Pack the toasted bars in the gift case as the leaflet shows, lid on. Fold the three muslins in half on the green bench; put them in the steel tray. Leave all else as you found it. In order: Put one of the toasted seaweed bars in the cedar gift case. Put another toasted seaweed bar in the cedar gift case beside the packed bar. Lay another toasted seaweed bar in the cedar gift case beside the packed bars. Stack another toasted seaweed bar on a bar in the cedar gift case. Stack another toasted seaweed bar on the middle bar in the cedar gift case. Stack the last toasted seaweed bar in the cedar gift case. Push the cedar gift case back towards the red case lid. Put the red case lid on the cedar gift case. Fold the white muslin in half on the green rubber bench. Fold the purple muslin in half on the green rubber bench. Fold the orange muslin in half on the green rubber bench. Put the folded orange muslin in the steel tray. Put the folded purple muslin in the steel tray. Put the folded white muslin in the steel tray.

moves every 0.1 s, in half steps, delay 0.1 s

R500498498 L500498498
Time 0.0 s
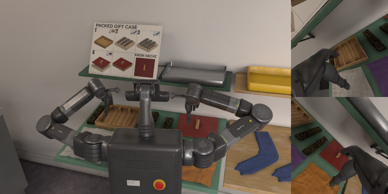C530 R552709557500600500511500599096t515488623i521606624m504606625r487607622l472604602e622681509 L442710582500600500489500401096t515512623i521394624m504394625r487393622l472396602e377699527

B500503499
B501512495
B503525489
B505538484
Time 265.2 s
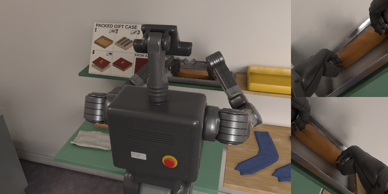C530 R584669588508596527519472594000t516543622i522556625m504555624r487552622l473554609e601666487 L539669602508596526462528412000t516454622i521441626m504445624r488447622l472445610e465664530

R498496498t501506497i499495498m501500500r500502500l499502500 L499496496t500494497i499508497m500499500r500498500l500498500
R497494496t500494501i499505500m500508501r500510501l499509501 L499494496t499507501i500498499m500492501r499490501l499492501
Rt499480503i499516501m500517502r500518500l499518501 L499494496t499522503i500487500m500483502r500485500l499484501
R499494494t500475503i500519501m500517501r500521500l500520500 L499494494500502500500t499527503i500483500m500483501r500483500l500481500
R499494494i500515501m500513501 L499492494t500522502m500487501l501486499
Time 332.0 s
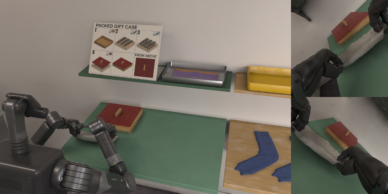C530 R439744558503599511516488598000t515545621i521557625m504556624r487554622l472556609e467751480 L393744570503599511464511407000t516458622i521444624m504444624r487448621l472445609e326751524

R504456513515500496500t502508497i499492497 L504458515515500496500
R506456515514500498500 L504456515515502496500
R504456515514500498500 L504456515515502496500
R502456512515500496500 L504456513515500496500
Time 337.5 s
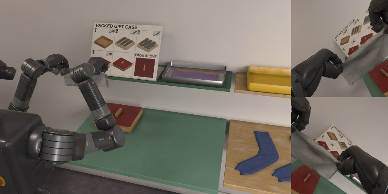C530 R440643562517579559512439578000t515545621i521557625m504556624r487553622l472555609e460685484 L395643575517579559468561428000t516458622i521444624m504444624r487448621l472445609e335684522

R500458498e490462497 L500458498e507462493
R500462498e491464495 L500462498e507466491
R498468498e491470493 L498468498e506470487
R498478498e491480495 L498478498e507482489
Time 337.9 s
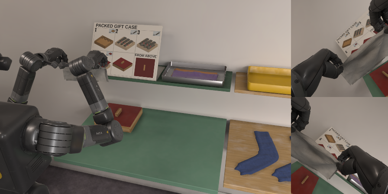C530 R440635562517579559512439578000t515545621i521557625m504556624r487553622l472555609e458678483 L395635575517579559468561428000t516458622i521444624m504444624r487448621l472445609e336677520

Re492492499 Le507492493
hold
L498496498500500500500
R500494498
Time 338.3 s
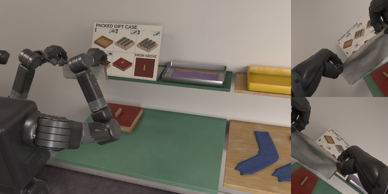C530 R440633562517579559512439578000t515545621i521557625m504556624r487553622l472555609e457676483 L395633576517579559468561427000t516458622i521444624m504444624r487448621l472445609e337675519

hold
hold
hold
B500499500
B502494500
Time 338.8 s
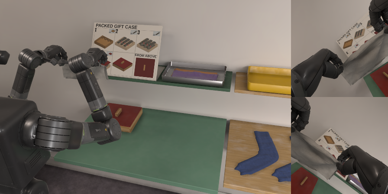C530 R440633562517579559512439578000t515545621i521557625m504556624r487553622l472555609e457676483 L395633576517579559468561427000t516458622i521444624m504444624r487448621l472445609e337675519

B504487500
B506479500
B508472499
B511465499
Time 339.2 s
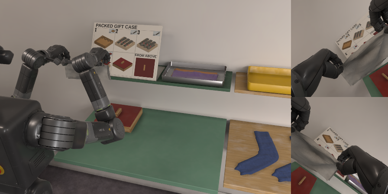C530 R446632562517579559512438578000t515545621i521557625m504556624r487553622l472555609e462676483 L400633576517579559468561427000t516458622i521444624m504444624r487448621l472445609e342675519

B513459499
B514453499
L500498498 B515448499
B517444499
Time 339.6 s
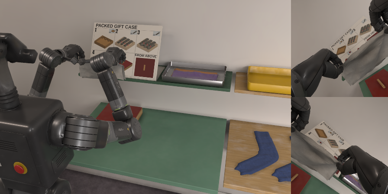C530 R465633562517579559512439578000t515545621i521557625m504556624r487553622l472555609e479676483 L420633576517579559468561427000t516458622i521444624m504444624r487448621l472445609e360675519

R503496494500500500500 B518440499
R502498496 B519437499
R500498498 B520433499
B521432498
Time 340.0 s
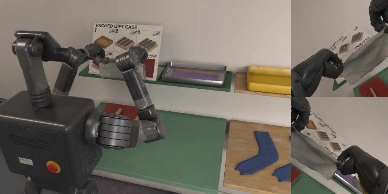C530 R492632562517579559512439578000t515545621i521557625m504556624r487553622l472555609e505675483 L446633576517579559468561428000t516458622i521444624m504444624r487448621l472445609e385675519

B520432498
B520431498
B520432499
B520434499
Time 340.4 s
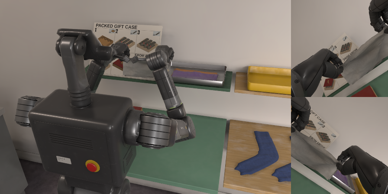C530 R523633562517579559513439578000t515545621i521557625m504556624r487553622l472555609e535675482 L478633576517579559467561428000t516458622i521444624m504444624r487448621l472445609e416675519

B519436499
B518440499
B517443499
B516449499
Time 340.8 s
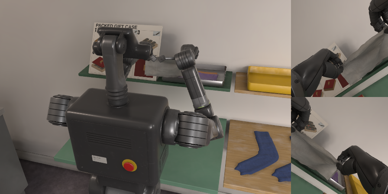C530 R551633561517579559513439578000t515545621i521557625m504556624r487553622l472555609e563675482 L506633575517579559467561428000t516458622i521444624m504444624r487448621l472445609e444675519

B514453499
B512459499
B510466499
B508473499
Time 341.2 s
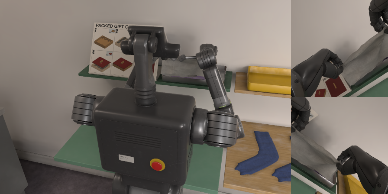C530 R571633561518579559514439578000t515545621i521557625m504556624r487553622l472555609e583675481 L526633575518579559467561428000t516458622i521444624m504444624r487448621l472445609e465675519

B506480500
B504487500
hold
hold
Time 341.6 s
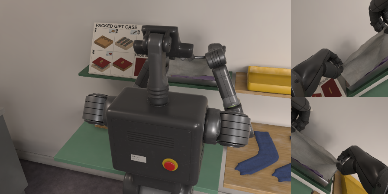C530 R579633561518579559513439578000t515545621i521557625m504556624r487553622l472555609e593675481 L534633575518579559467561428000t516458622i521444624m504444624r487448621l472445609e474675519

hold
hold
hold
hold
